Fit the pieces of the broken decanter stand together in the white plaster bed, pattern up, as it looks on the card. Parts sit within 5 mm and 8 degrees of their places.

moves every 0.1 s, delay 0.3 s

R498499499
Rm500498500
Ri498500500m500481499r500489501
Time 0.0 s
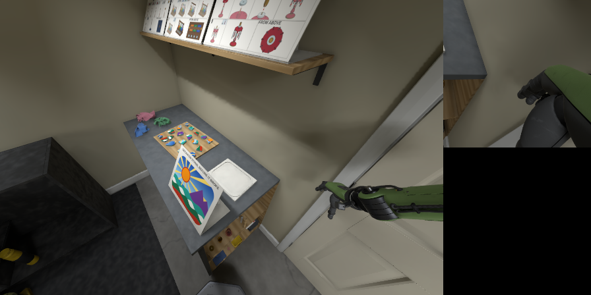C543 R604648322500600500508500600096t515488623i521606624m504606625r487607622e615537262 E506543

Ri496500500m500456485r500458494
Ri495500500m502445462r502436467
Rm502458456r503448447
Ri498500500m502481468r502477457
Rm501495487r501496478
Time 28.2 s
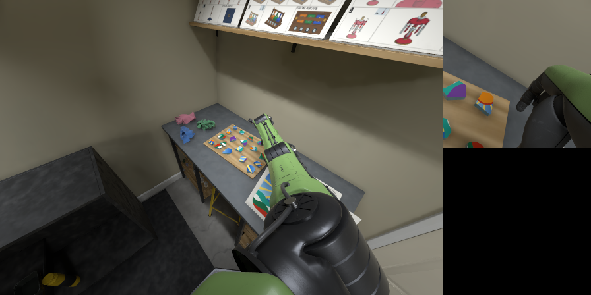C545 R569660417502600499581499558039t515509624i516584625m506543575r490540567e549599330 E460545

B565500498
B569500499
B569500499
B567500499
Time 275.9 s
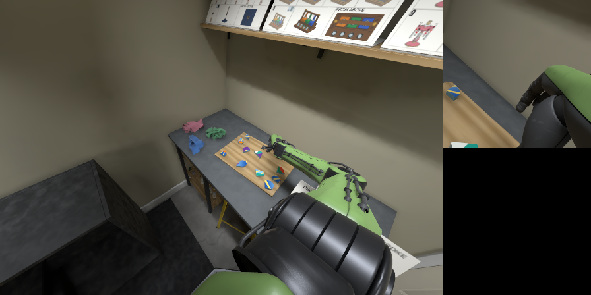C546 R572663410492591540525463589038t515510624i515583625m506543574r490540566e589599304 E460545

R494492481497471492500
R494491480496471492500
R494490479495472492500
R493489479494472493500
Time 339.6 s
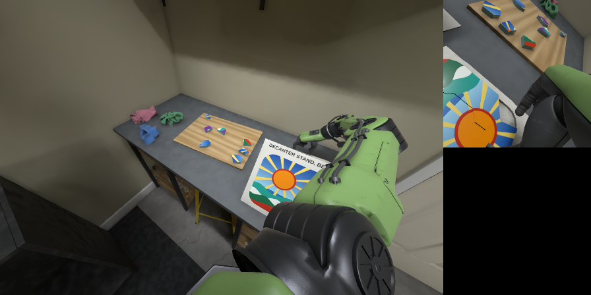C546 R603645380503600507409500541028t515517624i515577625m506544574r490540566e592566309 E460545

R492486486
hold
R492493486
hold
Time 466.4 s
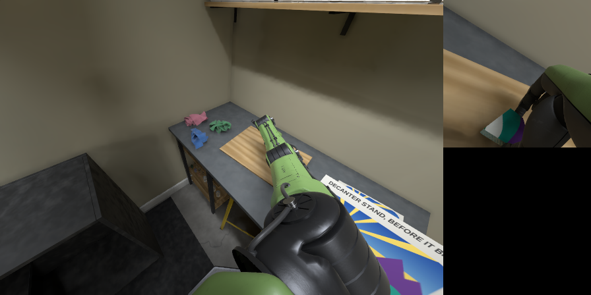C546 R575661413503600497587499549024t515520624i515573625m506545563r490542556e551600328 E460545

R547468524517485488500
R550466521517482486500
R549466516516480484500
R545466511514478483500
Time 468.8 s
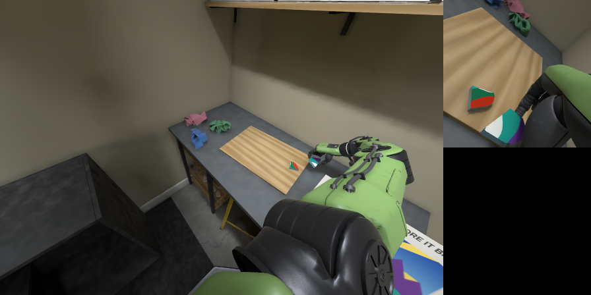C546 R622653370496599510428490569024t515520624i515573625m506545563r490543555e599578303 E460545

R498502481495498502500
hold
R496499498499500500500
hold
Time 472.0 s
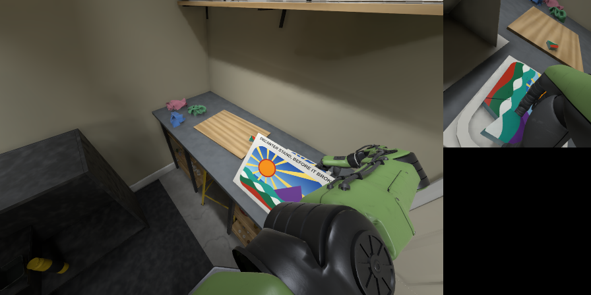C546 R623657353492599493423498564024t515520624i515573625m506545563r490543555e602577299 E460545

Re500492500
hold
hold
hold
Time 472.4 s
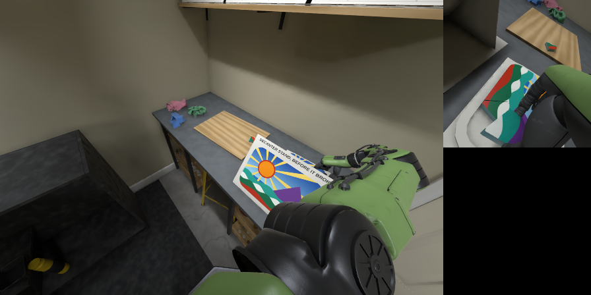C546 R623657353492599493423498564024t515520624i515573625m506545563r490543555e602577299 E460545

hold
R498505498500503499500
R498512498499506498500
R498516497500505497500
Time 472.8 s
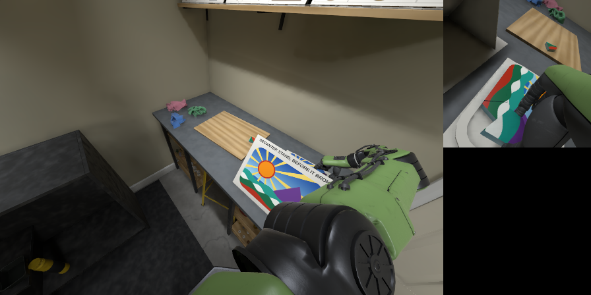C546 R623657353492599493423498564024t515520624i515573625m506545563r490543555e602577299 E460545

R498514498502503497500
R498511498503501497500
R498508498
R498506498502500498500
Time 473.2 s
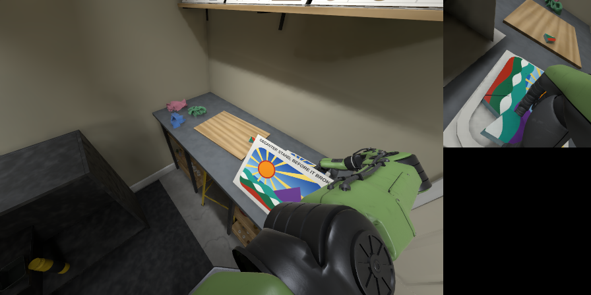C546 R623662353494600493427501569024t515520624i515573625m506545563r490543555e603577298 E460545

R498505498
R498504498501500498500
R498504499501500498500
R498502500
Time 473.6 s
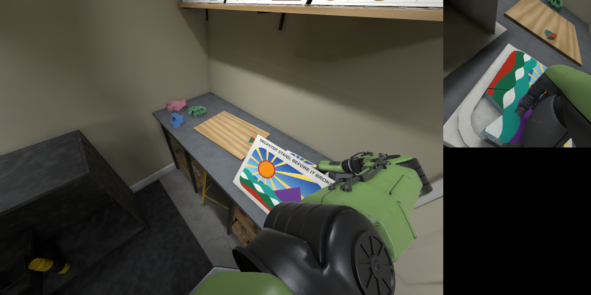C546 R623666353497600496428501569024t515520624i515573625m506545563r490543555e603579297 E460545

R498501501502501499500
R499499502
R499499501501500499500
hold
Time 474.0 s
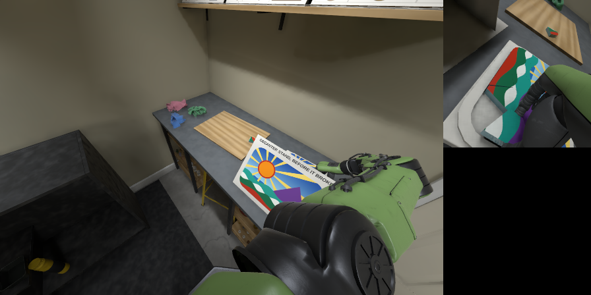C546 R623668353499600497428501569024t515520624i515573625m506545563r490543555e603579296 E460545

hold
R498499499
hold
hold
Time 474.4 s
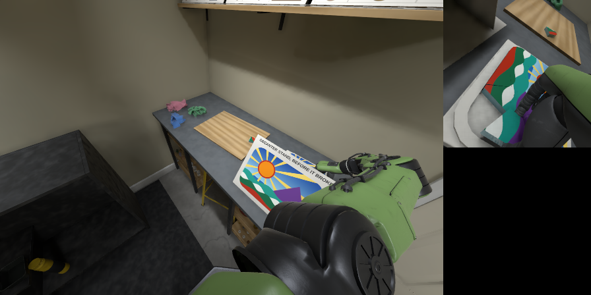C546 R623668354500600498428501569024t515520624i515573625m506545563r490543555e603579296 E460545

hold
Rt500506499i500494499
Rt500501500i500500501
Rt500499500i500502500
Rt500497500i500503500
Rt500496500i500504500
Rt500496500i500504500m500500501r500500501
Ri500503500m500499504r500499504
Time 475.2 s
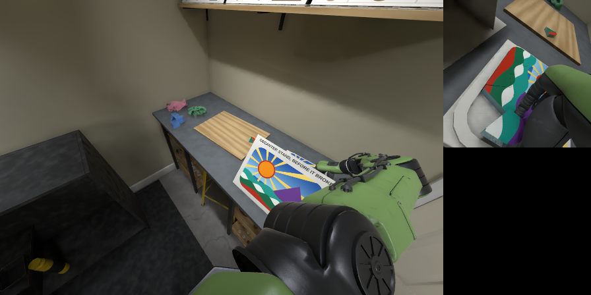C546 R623667354500600498428501569026t515518624i515574626m506545563r490543555e603579297 E460545

Ri500503500
Rm500499505r500499505
Ri500501500m500500506r500499505
R498498498m500500506r500499505
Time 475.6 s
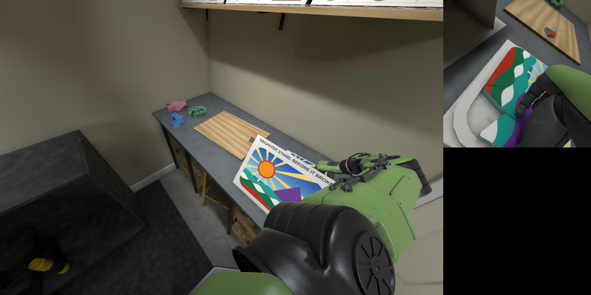C546 R623668354500600499428501569032t514515624i515579625m506544565r490542558e603579297 E460545

R499495498499500501500m500500504
R499490499498500502500r500499502
R499485499498499503500m500500501
R498486499498499503500r500500501
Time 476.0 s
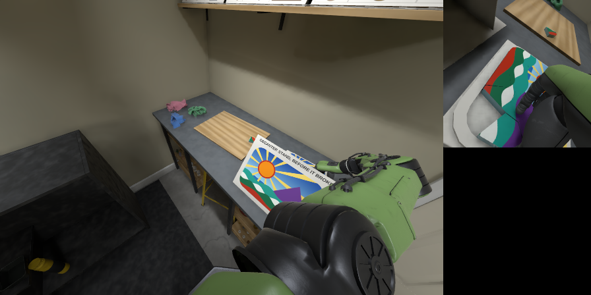C546 R623667354499600498428501569032t514514624i515580625m506544572r490541564e603579297 E460545

Rm500500501r500500501
hold
hold
hold
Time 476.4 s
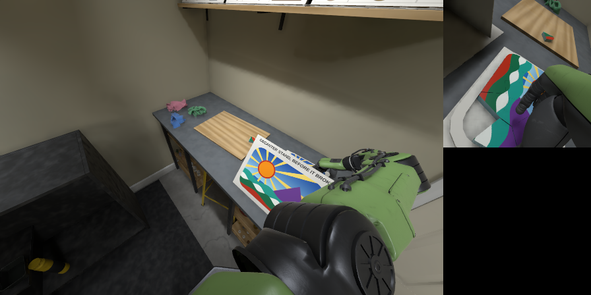C546 R623662355496600495427500569032t514514624i515580625m506544573r490540565e602578298 E460545

hold
R498499497
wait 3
R498497498
R498493498e500493500
R498489498e500489501
R497491498e500491501
hold
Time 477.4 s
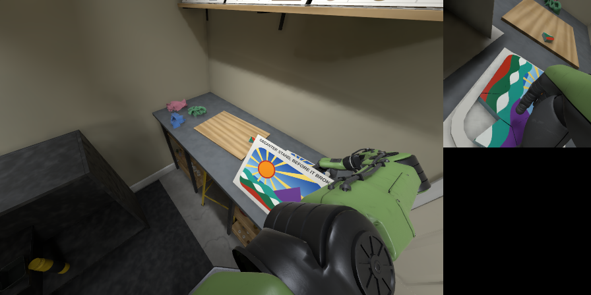C546 R623663354496600495427500569032t514514624i515580625m506544574r490540566e602578298 E460545

R498499498
hold
hold
hold
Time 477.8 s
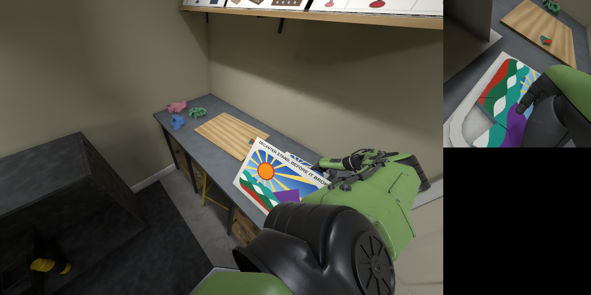C546 R623663354496600495427500569032t514514624i515580625m506544574r490540566e603578298 E460545

B502500500
B508500500
B518500500
B529500499
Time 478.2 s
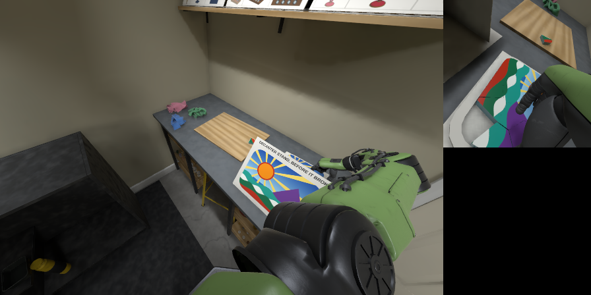C546 R623663354496600495427500569032t514514624i515580625m506544574r490540566e602578298 E460545

B539500498
B548500498
B555500498
B562500499
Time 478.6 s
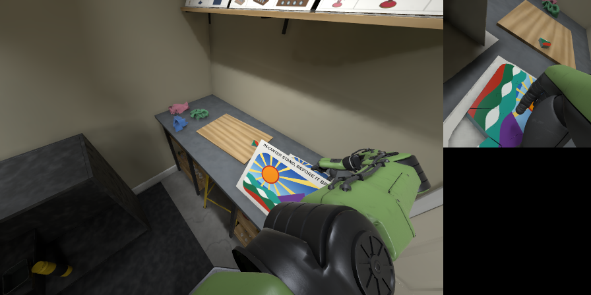C546 R623663355495600495427500569032t514514624i515580625m506544574r490540566e603578297 E460545

B567500499
B571500499
B572500499
B573500500
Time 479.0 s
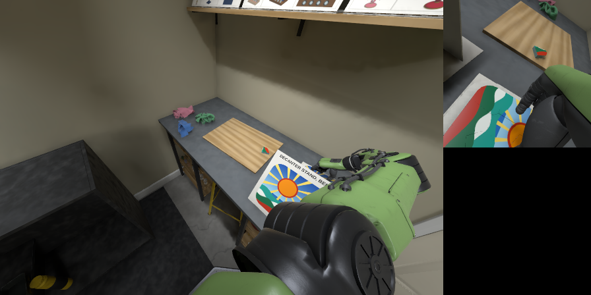C546 R623663355496600495427500569032t514514624i515580625m506544574r490540566e604578296 E460545

B572500500
B568500500
B564500500
B558500501
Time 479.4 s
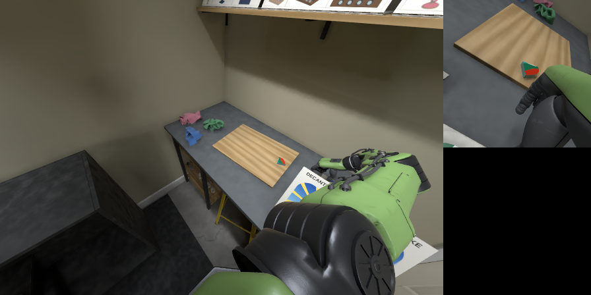C546 R623663354496600495427500569032t514514624i515580625m506544574r490540566e605578295 E460545

B551500500
B542500500
B532500500
B522500500
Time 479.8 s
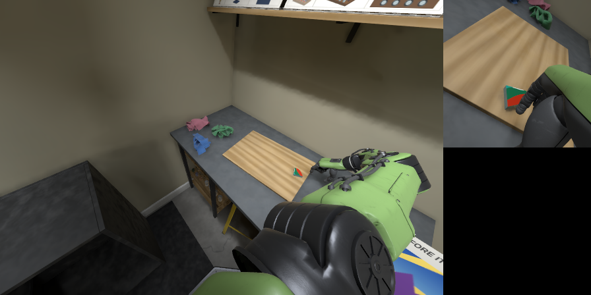C546 R623663354496600495427500569032t514514624i515580625m506544574r490540566e604578295 E460545

B511500500
B504500495
B500500482
R499498494 B499500463
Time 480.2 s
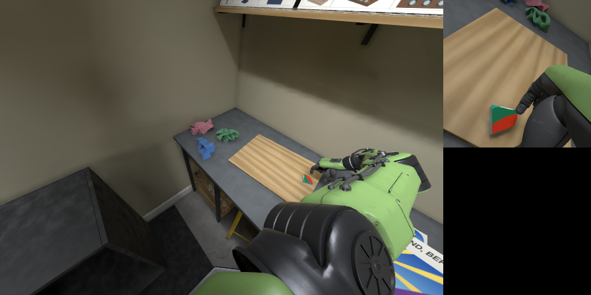C546 R623663354496600495427501569032t514514624i515580625m506544574r490540566e603578296 E460545

B500500446
R496493487 B500500437
B500500436
R490489485 B499500444
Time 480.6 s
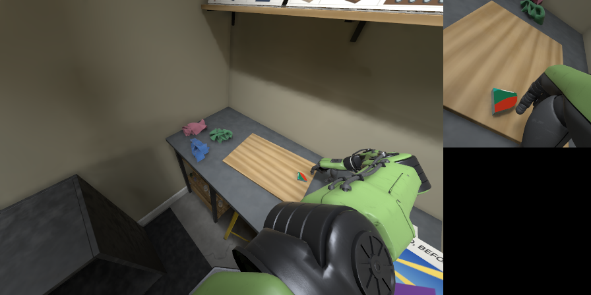C547 R624664351496600494427501569032t514514624i515580625m506544574r490540566e601577294 E460545

B500500459
R489493494 B500500478
hold
R489492492
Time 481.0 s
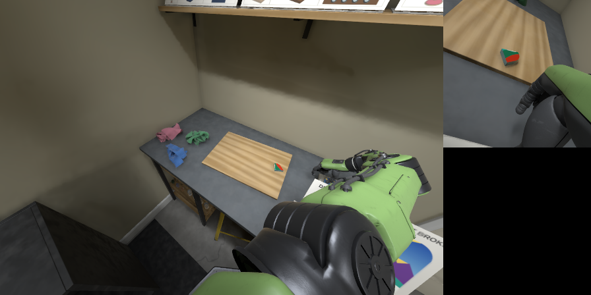C546 R625664352496600495427500569032t514514624i515580625m506544574r490540566e600578295 E460545

hold
hold
hold
hold
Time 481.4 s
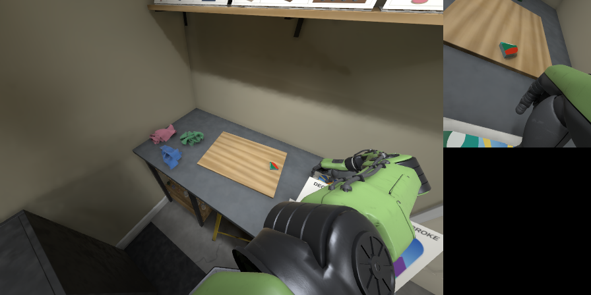C546 R624664351495600495427500569032t514514624i515580625m506544574r490540566e602578292 E460545

R485491503502500499500i500499500
R478487516505501499500
R471483531508502499500
R467482538510503499500
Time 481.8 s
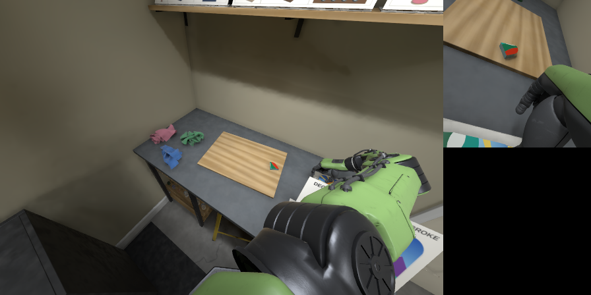C546 R624664352496600495427500569032t514514624i515580625m506544574r490540566e602578292 E460545

R463479544512504499500
R461477545513505499500
R459473545514506500500
R458471543515508501500
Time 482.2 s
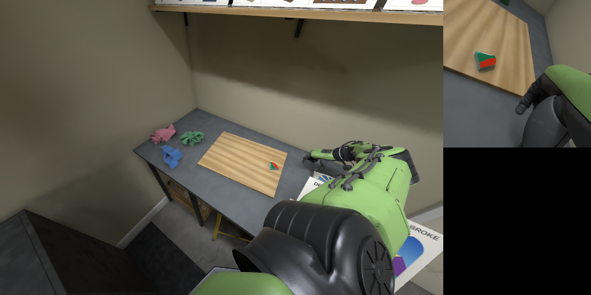C546 R615660370497600506429493570032t515514624i515579625m506544574r490540566e599576297 E460545

R459468541516509502500
R460466538516510503500
R461462536516512505500
R462459533516514506500
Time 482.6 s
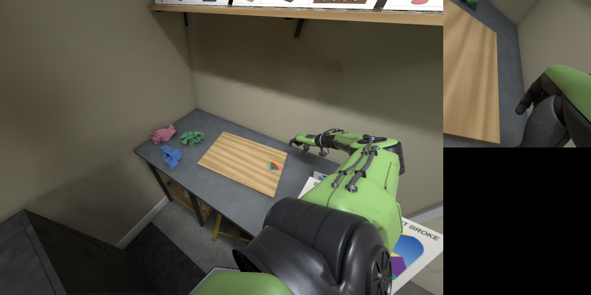C546 R601653394497597525436479574032t515514624i515579625m506544574r490540566e596574303 E460545

R463456530516516507500
R465453527516518508500
R468451523515520510500
R472451518514522512500
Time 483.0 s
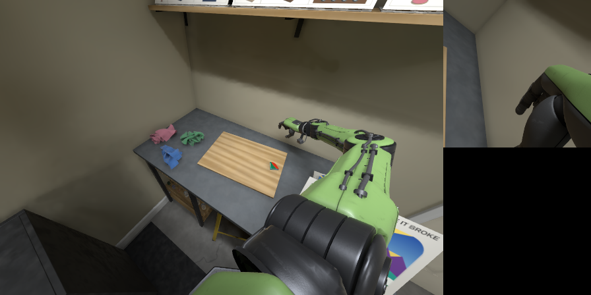C546 R586639415497589545451459577032t515514624i515579625m506544574r490540566e593574306 E460545

R477453511512523513500
R481459505509523514500
R486467499507524515500
R490476494503525515500
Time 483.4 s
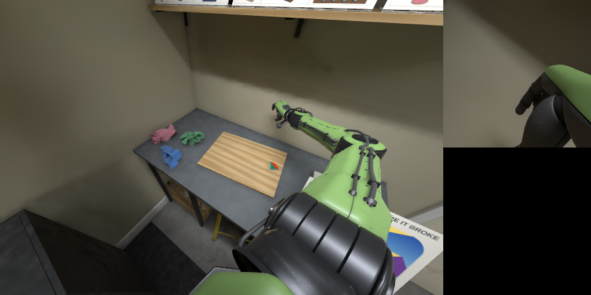C546 R573621432500579562482439577032t515514624i515579625m506544574r490540566e590577309 E460545

R493487490500525515500
R495497489497525516500
R496506487493525516500
R497512485490524516500
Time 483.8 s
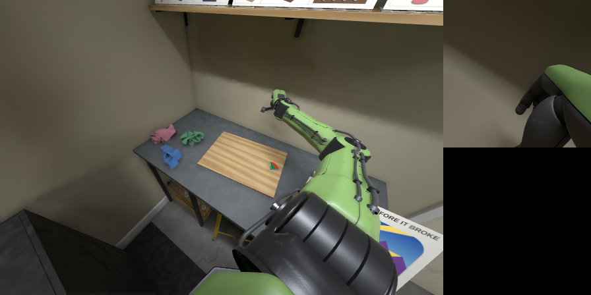C546 R568607435505575566522435573032t515514624i515579625m506544574r490540566e585582311 E460545

R499521479487523514500
R501529472484523513500
R503537466482522511500
R504542461481521510500
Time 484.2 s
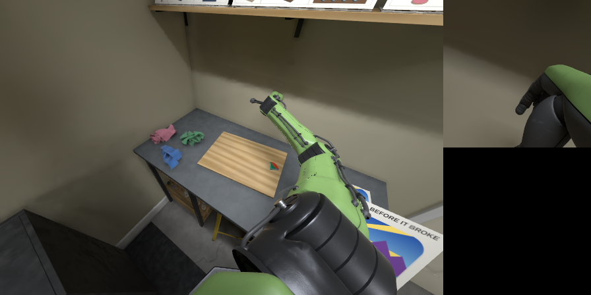C546 R565612432508584554559452565032t515514624i515579625m506544574r490540566e574592315 E460545

R505547456479521507500
R506549451478520506500
R508549447478520504500
R511548444479519502500
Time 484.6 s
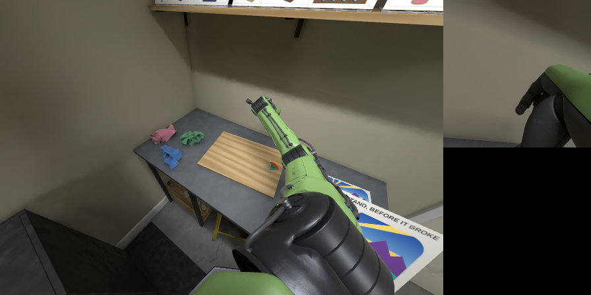C546 R564629420508596528582478552032t515514624i515579625m506544574r490540566e563598319 E460545

R513545441479518500500
R514542439479517499500
R514536441481515498500
R514529444484513497500
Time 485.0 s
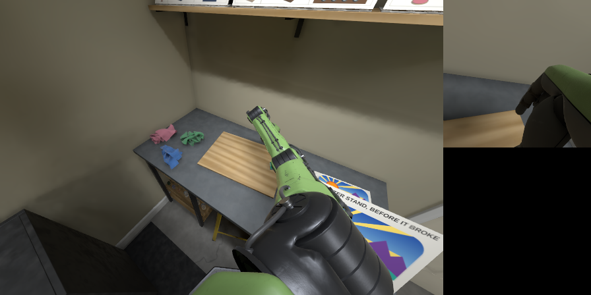C546 R567650402507600495595495531032t515514624i515579625m506544574r490540566e556602319 E460545

R512520452488510497500
R510512461491507498500
R507504472495504499500
R504499481
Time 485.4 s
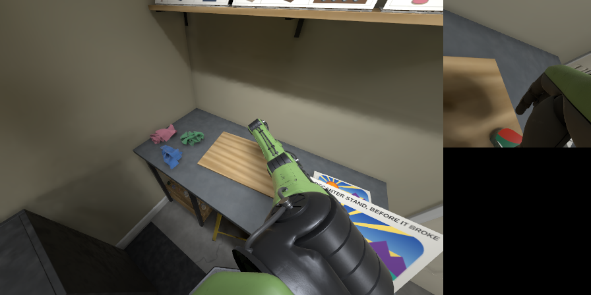C546 R571665383507595469599497512032t515514624i515579625m506544574r490540566e552606317 E460545

hold
hold
R501490488497496503500t500496500i500504500
R501485490492493505500t500490500i500510500
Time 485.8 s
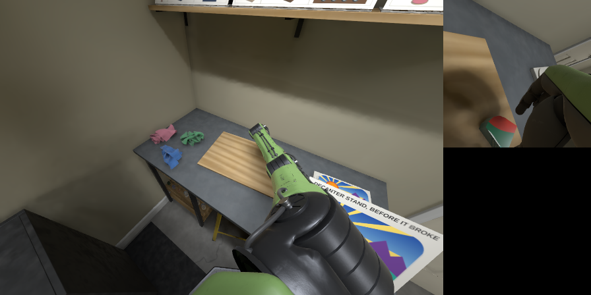C546 R573668377507592463600496507032t515514624i515579625m506544574r490540566e552607317 E460545

R501478491489490508500
R501475491486488511500
R501471490484486513500
R500470489484484514500
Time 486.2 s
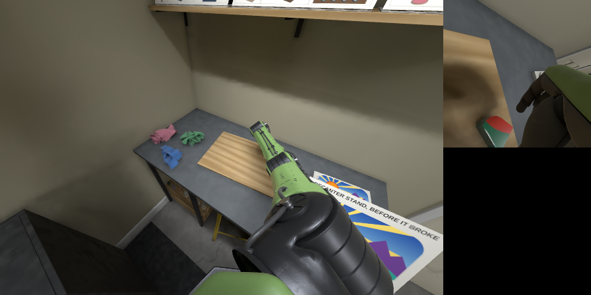C546 R573666378505590456599501514041t514508624i515585626m506544574r490540566e552606318 E460545

R499470487484483515500
R499469486485483516500
R499469485485482517500
R499470484486482518500
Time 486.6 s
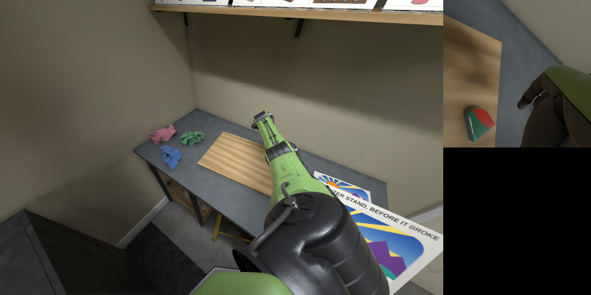C546 R573655379502578437592523531047t515505624i515589625m506544574r490540566e550598323 E460545

R499471483487482518500
R498471481488482518500
R497474481490483516500
R497477481492485515500
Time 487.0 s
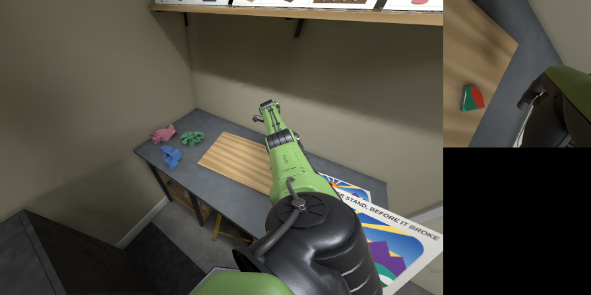C546 R573643379502563422574551544047t515504624i515589625m506544574r490540566e549589328 E460545

R497482480494488512500
R497486480496491509500
R497492481498495504500
hold
